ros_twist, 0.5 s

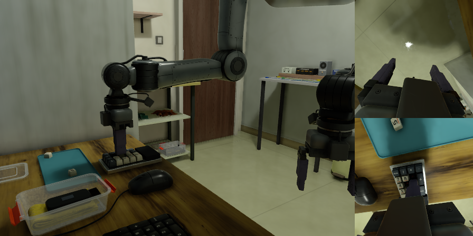R 269 -530 43, 0 0 -100, -71 -70 0, 0. L 321 -12 19, 0 0 -100, 0 -100 0, 94. Base. Camera 910 -208 308, -94 -23 -24, -23 97 -1

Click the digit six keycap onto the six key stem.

right_twist: {linear: {x: -0.003, y: 0.002, z: -0.016}, angular: {x: 0.00, y: 0.00, z: 0.00}}
right_gripper: {position: 0.000}
left_twist: {linear: {x: 0.000, y: 0.000, z: 0.000}, angular: {x: 0.00, y: 0.00, z: 0.00}}
left_gripper: {position: 0.094}
cmd_vel: {linear: {x: 0.000, y: 0.000}, angular: {z: 0.000}}
